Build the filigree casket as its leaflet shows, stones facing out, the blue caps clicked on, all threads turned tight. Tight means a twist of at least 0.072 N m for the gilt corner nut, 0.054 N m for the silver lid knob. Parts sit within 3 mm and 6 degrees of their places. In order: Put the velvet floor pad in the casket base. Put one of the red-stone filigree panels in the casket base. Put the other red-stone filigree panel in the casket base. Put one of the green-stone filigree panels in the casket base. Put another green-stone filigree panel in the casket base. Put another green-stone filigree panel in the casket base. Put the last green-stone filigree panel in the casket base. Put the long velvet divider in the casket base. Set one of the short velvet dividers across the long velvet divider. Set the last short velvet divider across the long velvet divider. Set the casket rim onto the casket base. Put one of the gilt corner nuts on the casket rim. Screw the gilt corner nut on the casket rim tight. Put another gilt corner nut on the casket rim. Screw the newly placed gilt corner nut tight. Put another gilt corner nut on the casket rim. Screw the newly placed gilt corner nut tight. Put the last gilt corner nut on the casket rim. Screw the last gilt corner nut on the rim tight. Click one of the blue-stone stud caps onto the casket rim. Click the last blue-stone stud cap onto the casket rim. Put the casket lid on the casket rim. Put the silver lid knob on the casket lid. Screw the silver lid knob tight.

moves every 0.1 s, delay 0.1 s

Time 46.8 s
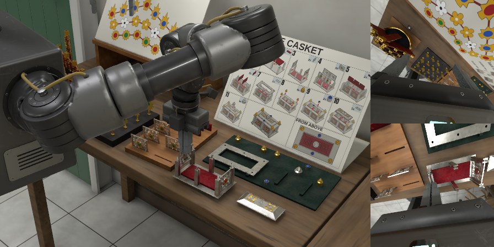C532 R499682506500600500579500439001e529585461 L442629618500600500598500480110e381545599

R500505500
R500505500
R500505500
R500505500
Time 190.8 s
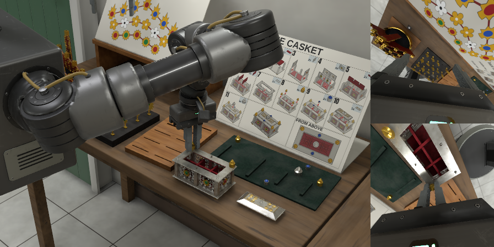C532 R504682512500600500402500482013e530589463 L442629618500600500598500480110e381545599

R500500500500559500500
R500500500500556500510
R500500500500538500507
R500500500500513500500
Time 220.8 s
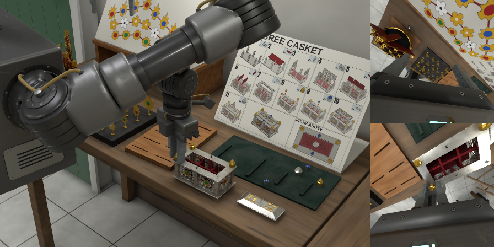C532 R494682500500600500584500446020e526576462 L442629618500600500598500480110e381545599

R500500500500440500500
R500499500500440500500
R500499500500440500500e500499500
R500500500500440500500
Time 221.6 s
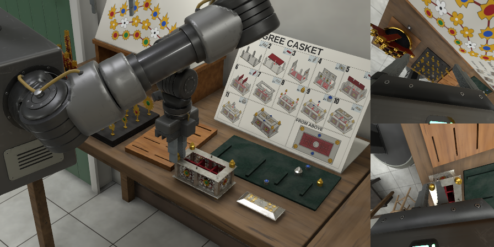C532 R494682500499600500546501589020e526575462 L442629618500600500598500480110e381545599

R500500500501440500500
R499500500500440500500
R500500500500444500480e499499501
R500500500500464500500
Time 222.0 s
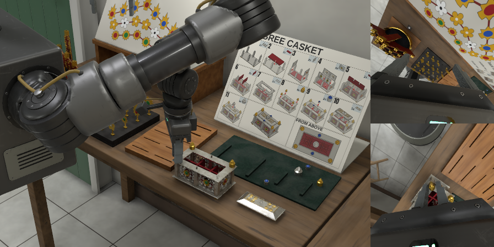C532 R494682500499600500461500592020e525575462 L442629618500600500598500480110e381545599

R500499500500487500500
R500500499
hold
hold
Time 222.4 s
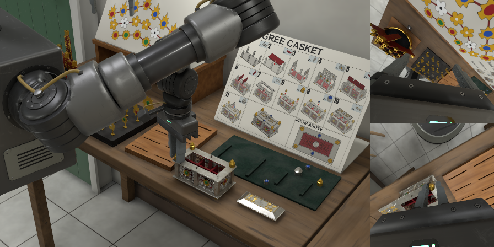C532 R494682500499600500443500582013e525575462 L442629618500600500598500480110e381545599

hold
hold
hold
hold
R500500500500524500500
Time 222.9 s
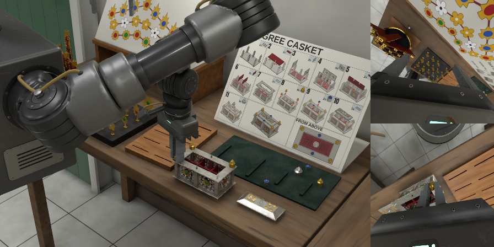C532 R494682500499600500443500582013e525575462 L442629618500600500598500480110e381545599

R500500500500549500500
R500500500500559500500e499500501
R500500500500559500500
R500500500500560500500
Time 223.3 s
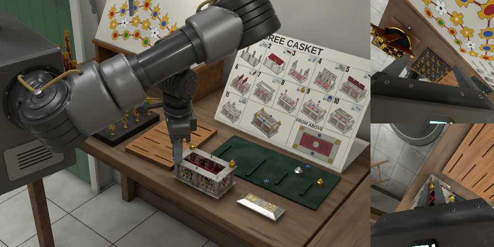C532 R494682499499600500518500598013e526575462 L442629618500600500598500480110e381545599

R500500500499560500500e499500502
R500500500499559500500
R500500501500559500500
R500500501500560500500e500500500
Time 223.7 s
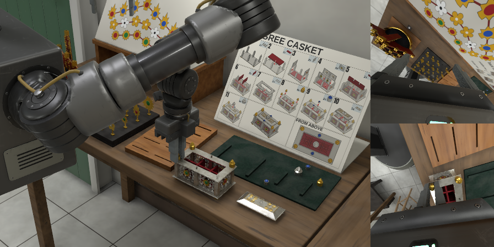C532 R494682499500600500581501558013e526576462 L442629618500600500598500480110e381545599

R500500500500560500500
R500500500500560500500e499499501
R500500500500560500500
R500500500500559500500
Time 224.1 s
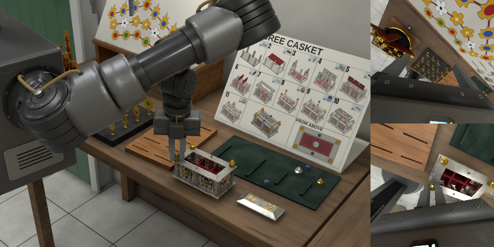C532 R494682500499600500597501474013e526575462 L442628618500600500598500480110e381545599

R500500500500559500500e499500501
R500500500499560500500
R500500500499560500500
R500500500500560500500e499500501
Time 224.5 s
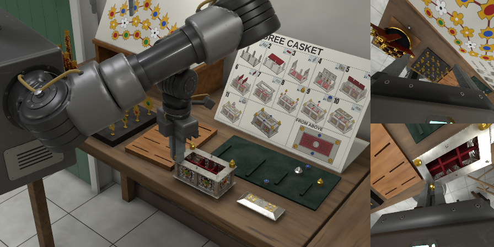C532 R494682500500600500541500409013e526576462 L442629618500600500598500480110e381545599

R500500500500560500500
R500500500500560500500
R500500499500560500500e500500500
R500500499499560500500
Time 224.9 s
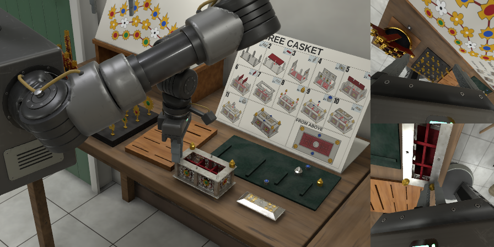C532 R494682500500600500455500410013e526576462 L442629618500600500598500480110e381545599

R500500499499560500500
R500500500500560500500e500500500
R500500500500560500500
R500501500500559500500e500500500
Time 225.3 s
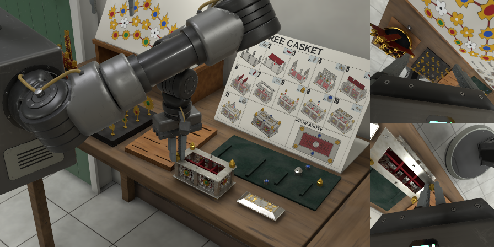C532 R494682500500600500401500488013e526576462 L442629618500600500598500480110e381545599

R500501500500556500510
R500501500500538500507
R500500500500512500500
R500500500500480500500
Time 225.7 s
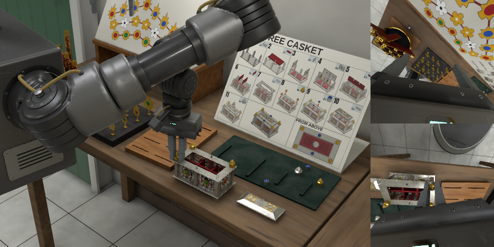C532 R494682500500600500409500541020e526576462 L442629618500600500598500480110e381545599

R500500500500454500500e499499501
R500500499500442500500
R500500500500440500500e499498501
R500500500500440500500
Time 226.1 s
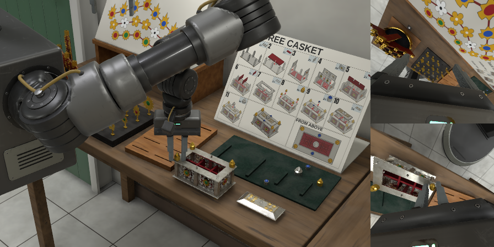C532 R494682500500600500406500466020e526576462 L442629618500600500598500480110e381545599

R500500500500440500500e500499500
R499500500500440500500
R500500500500440500500e499498501
R500500500500440500500
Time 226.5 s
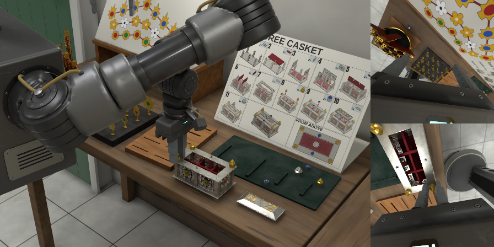C532 R494682500500600500457500410020e526576462 L442629618500600500598500480110e381545599

R500500500500441500500
R500500500500440500500e500499500
R500500500500440500500
R499500500500441500500e500499500
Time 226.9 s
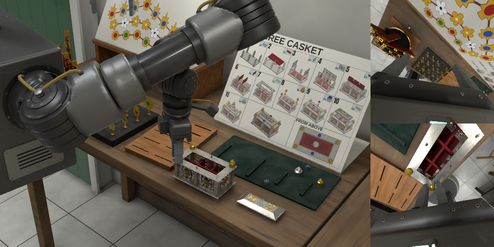C532 R494682500500600500552500414020e526575462 L442629618500600500598500480110e381545599

R499500500500440500500
R500500500500439500500e500499500
R500500500500440501500
R500500499500440501500e500498499
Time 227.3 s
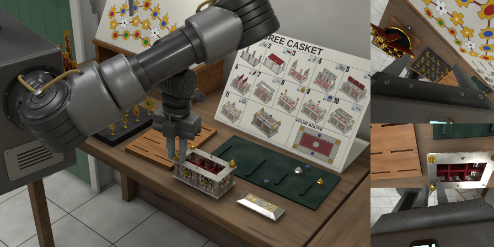C532 R494682500500600499599500486020e526576462 L442629618500600500598500480110e381545599

R500500499501439500500
R500500500501440500500
R500500501500440500500e500500500
R500500500500440500500
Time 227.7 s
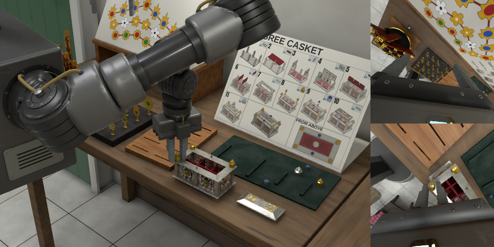C532 R494682500500600500580500559020e526575462 L442629618500600500598500480110e381545599

R500500500500440500500e499498500
R500501500500440500500
R500500500500440500500
R500500500500440500500e500499500
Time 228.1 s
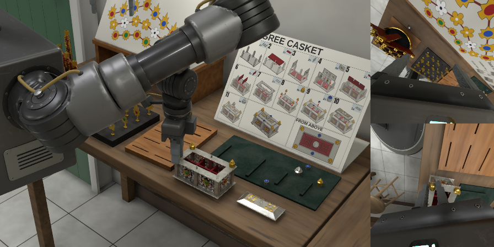C532 R494682500500600500492500600020e526575462 L442629618500600500598500480110e381545599

R500500500500445500480
R500500500500465500500
R500500500500487500500
hold
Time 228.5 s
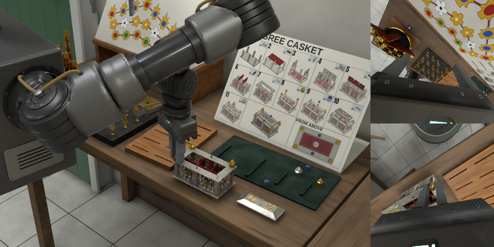C532 R494682500500600500443500582013e526575462 L442629618500600500598500480110e381545599

hold
hold
R500500500500525500500e499498501
R500500500500549500500
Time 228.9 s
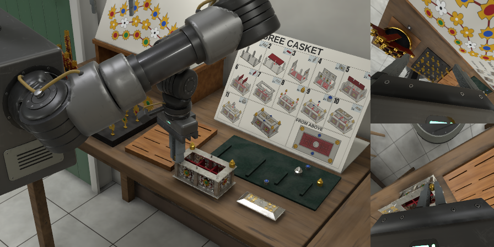C532 R494682500500600500464500593013e525575462 L442628618500600500598500480110e381545599

R500500500500558500500
R500500500500560500500e500500500
R500500500500560500500
R500500500500559500500e500499500
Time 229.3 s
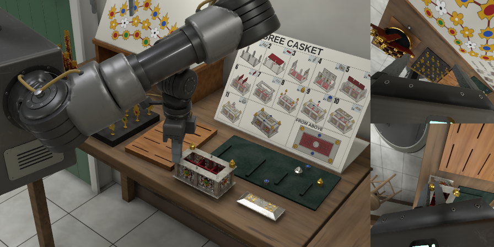C532 R494682500500600500539500592013e526575462 L442629618500600500598500480110e381545599

R500500500500560500500
R500500500500559500500
R500500500500559500500e500500500
R500500500500560500500
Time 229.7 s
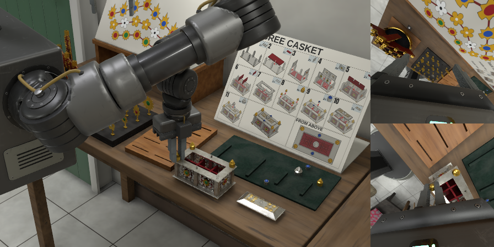C532 R494682500500600500598500518013e526575462 L442629618500600500598500480110e381545599

R500501500500560500500e500499500
R500501500500560500500
R500501500500560500500
R500501500500559500500e500500500
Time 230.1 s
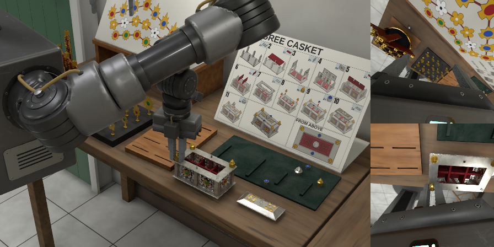C532 R494682500500600500583500444013e526576462 L442629618500600500598500480110e381545599

R500501500500560500500
R500501500500560500500
R500501500500559500500e500500501
R500501500500559500500
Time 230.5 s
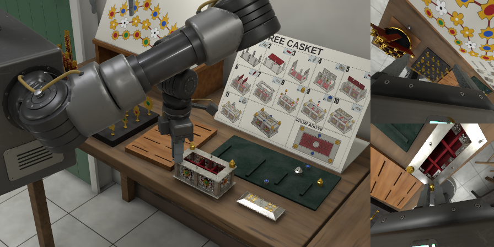C532 R494682500500600500509500400013e526576462 L442628618500600500598500480110e381545599

R500501500500559500500
R500501500500560500500e500500500
R500501500500560500500
R500501500500560500500
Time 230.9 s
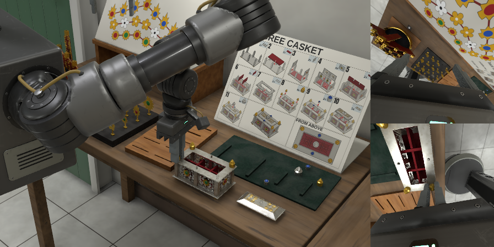C532 R494682499500600500421500438013e526576462 L442629618500600500598500480110e381545599

R500501500500560500500e500501501
R500501500500560500500
R500501500500559500500
R500501500500555500510e500500500
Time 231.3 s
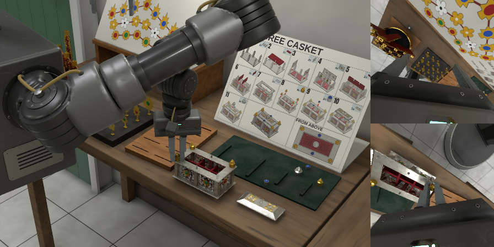C532 R494682499500600500402500521013e526576462 L442629618500600500598500480110e381545599

R500501500500537500508
R500501500500513500500
R500501500500482500500
R500501500500457500500
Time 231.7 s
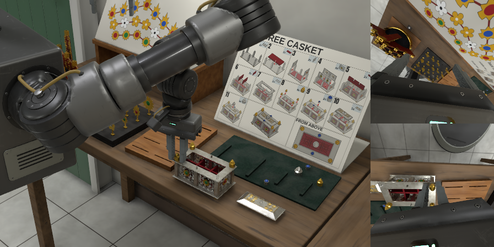C532 R494682500500600500403500523021e526576462 L442629618500600500598500480110e381545599

R500501500500446500500e500500501
R500501500500445500500
R501502500500444500500e499499501
R501502500500444500500
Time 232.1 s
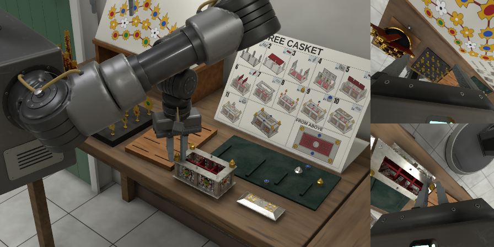C532 R494682499500600500417500445021e526576462 L442629618500600500598500480110e381545599

R500501500500444500500
R500501501500444500500e500500501
R500501500500444500500
R500501500500444500500e500500501
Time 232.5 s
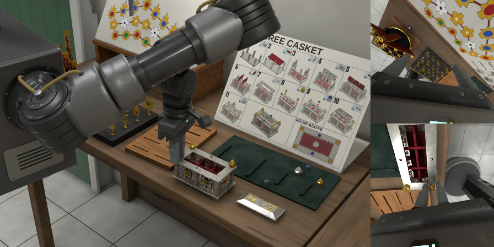C532 R494682500500600500474500403021e526576462 L442629618500600500598500480110e381545599

R499501500500444500500
R500501500500445500500e500499501
R500501500500444500500
R500501500500444500500
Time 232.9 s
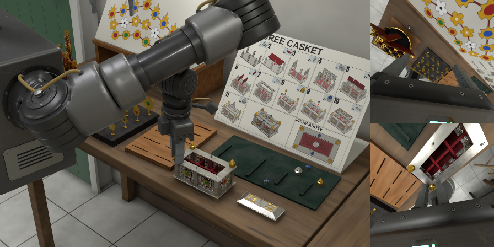C532 R494682500500600500553500415020e526576462 L442628618500600500598500480110e381545599

R499501500500444501500e500500500
R499501499500445500500
R500501501501444500500
R501501501500444500500e500500500
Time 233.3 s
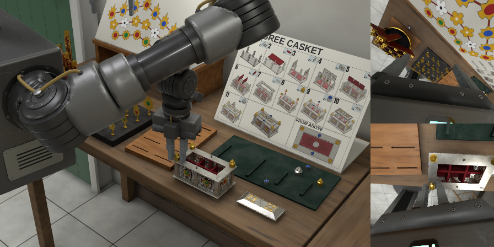C532 R494682499500600500598500482021e526576462 L442628618500600500598500480110e381545599

R501501500500445500500
R500501500500448500480e500499500
R500501500500467500500
hold
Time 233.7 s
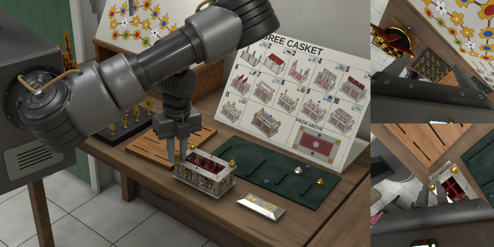C532 R494682500500600500587500550013e526575462 L442628618500600500598500480110e381545599

hold
R500501500500500500500
hold
hold
R500501500500523500500
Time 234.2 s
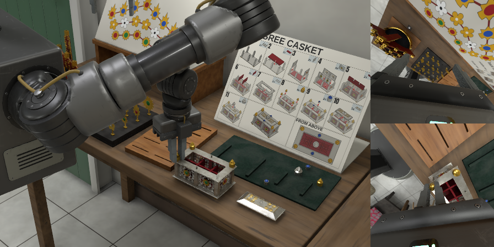C532 R494682500500600500588500548013e526575462 L442629618500600500598500480110e381545599

R500501500500546500500e501501500
R500501500500555500500
R500501500500553500500e500500500
R500502500500541500500
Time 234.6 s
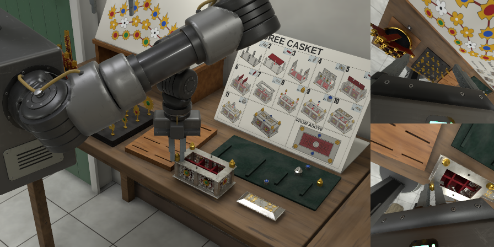C532 R494682500500600500597500475013e526575462 L442629618500600500598500480110e381545599

R500502500500527500500
R500500500500493500500
hold
hold
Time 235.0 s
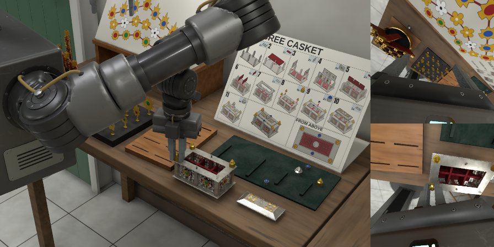C532 R494682500500600500597500476013e526576462 L442629618500600500598500480110e381545599

hold
hold
R500500500500523500500
R500500500500545500500e499498501
R500500500500553500500
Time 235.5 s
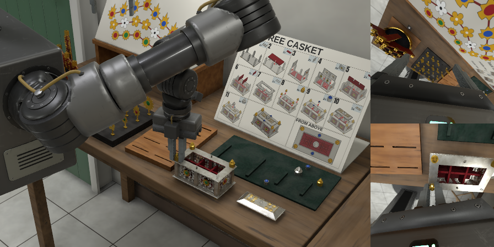C532 R494682500500600500584500446013e526576462 L442628618500600500598500480110e381545599

R500500500500554500500
R501500500500555500500e500500500
R501500500500554500500
R501500499500555500500
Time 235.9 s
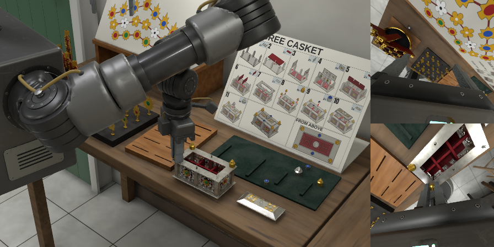C532 R494682500500600500510500401013e526576462 L442629618500600500598500480110e381545599

R500500499500555500500e500500499
R500500499500555500500
R500501499499555500500
R500501499499555500500e500500501
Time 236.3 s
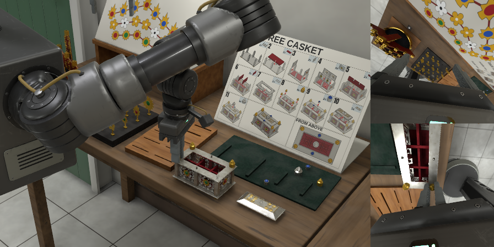C532 R494682500500600500435500424013e526576462 L442629618500600500598500480110e381545599

R500501499500555500500
R500501499500555500500e500499500
R499501499500552500510
R499501500500533500508
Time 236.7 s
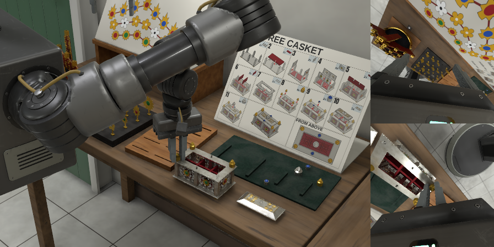C532 R494682499500600500401500483014e526576462 L442628618500600500598500480110e381545599

R500501500500512500500
hold
hold
hold
R500496500
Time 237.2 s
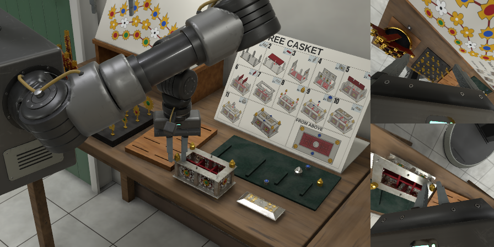C532 R494682499500600500400500494022e526576462 L442629618500600500598500480110e381545599

R501491500
R503484500500499500500
R506480500500497500500
R513484499500495500500
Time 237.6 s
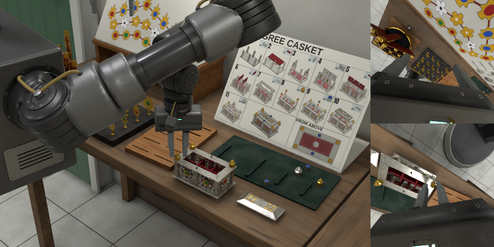C532 R496675499500600500400500491022e525572458 L442629618500600500598500480110e381545599

R521492498500493500500
R530498497500491500500e505499480
R538499497500488500500e506503479
R547500497500485500500e511513475
